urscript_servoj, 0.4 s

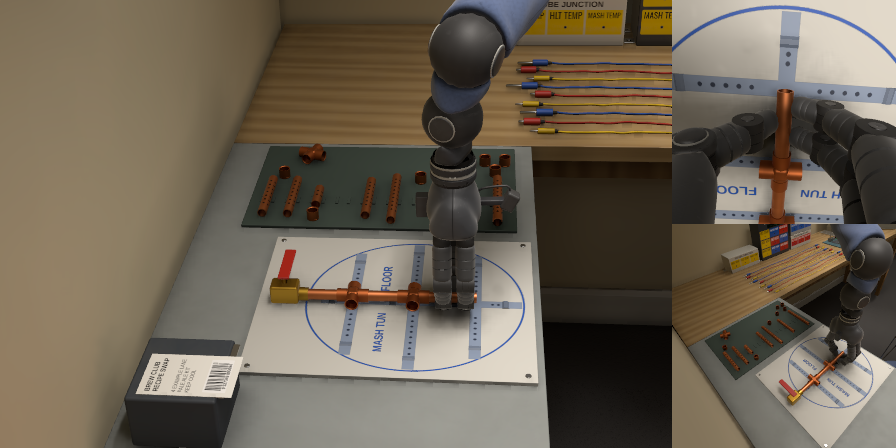R joints 111 18 -112 118 -68 12 69, 615 21 28, -2 -1 -100, -48 88 0, 9, tips 0 -16 176, 15 15 178, -15 15 177. Torso joints 551. Base. Camera -18 1129 913, 51 -68 -52, -82 -58 -5
servoj([1.9368, 0.3150, -1.9496, 2.0511, -1.1891, 0.2069, 1.2052])
rq_move(241)
set_thumb([0.000, -0.016, 0.176])
set_index([0.015, 0.015, 0.178])
set_middle([-0.015, 0.015, 0.177])
set_torso([0.551])
set_base([0.000, 0.000, 0.0000])

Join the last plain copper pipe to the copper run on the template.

servoj([1.9355, 0.3141, -1.9494, 2.0469, -1.1896, 0.2062, 1.2018])
rq_move(255)
set_thumb([0.000, 0.000, 0.169])
set_index([0.015, 0.001, 0.172])
set_middle([-0.015, 0.002, 0.173])
set_base([0.000, 0.000, 0.0003])
